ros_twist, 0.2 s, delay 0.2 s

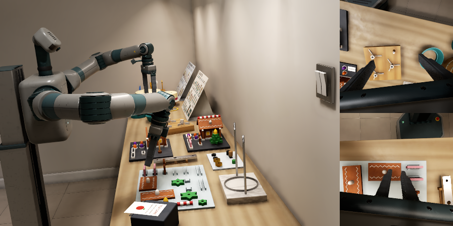R 471 -353 88, -32 6 -95, 25 97 -2, 26. L 553 450 226, 0 0 -100, -28 96 0, 128. Base. Camera 411 -1873 643, 10 97 -23, 99 -13 -8

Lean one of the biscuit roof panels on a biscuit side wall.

right_twist: {linear: {x: 0.006, y: -0.033, z: -0.021}, angular: {x: 0.01, y: 0.02, z: 0.12}}
right_gripper: {position: 0.026}
left_twist: {linear: {x: 0.000, y: 0.000, z: 0.000}, angular: {x: 0.00, y: 0.00, z: 0.00}}
left_gripper: {position: 0.128}
cmd_vel: {linear: {x: 0.000, y: 0.000}, angular: {z: 0.00}}
